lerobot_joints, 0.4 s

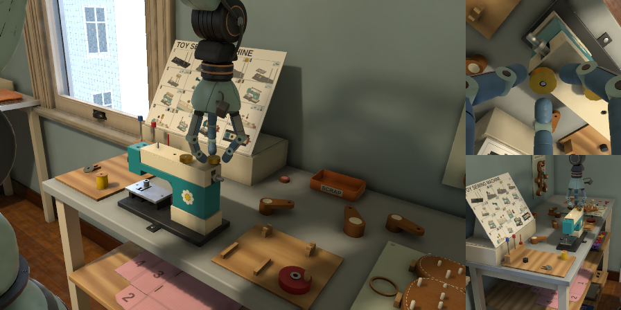R joints 3 12 116 2 44 -109, 404 -16 172, 0 2 -100, -26 97 1, 35, tips 0 -26 147, 22 13 146, -22 13 147. Torso joints 271. Base. Camera -125 -429 435, 76 53 -37, 58 -81 5
{"j1.pos": 2.8, "j2.pos": 11.9, "j3.pos": 116.2, "j4.pos": 1.9, "j5.pos": 43.6, "j6.pos": -109.2, "grip.pos": 24, "thumb_x.pos": 0.0, "thumb_y.pos": -25.6, "thumb_z.pos": 146.7, "index_x.pos": 21.9, "index_y.pos": 12.6, "index_z.pos": 146.4, "middle_x.pos": -21.8, "middle_y.pos": 12.6, "middle_z.pos": 146.8, "t1.pos": 271.1, "forward.pos": 0.0, "left.pos": 0.0, "turn_left.pos": 0.0}

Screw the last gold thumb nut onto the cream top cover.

{"j1.pos": 2.7, "j2.pos": 12.3, "j3.pos": 116.7, "j4.pos": 1.5, "j5.pos": 42.5, "j6.pos": -160.4, "grip.pos": 25, "thumb_x.pos": 0.0, "thumb_y.pos": -25.5, "thumb_z.pos": 146.7, "index_x.pos": 21.6, "index_y.pos": 12.4, "index_z.pos": 146.4, "middle_x.pos": -22.2, "middle_y.pos": 12.7, "middle_z.pos": 146.9, "t1.pos": 271.1, "forward.pos": -0.2, "left.pos": 0.0, "turn_left.pos": 0.0}
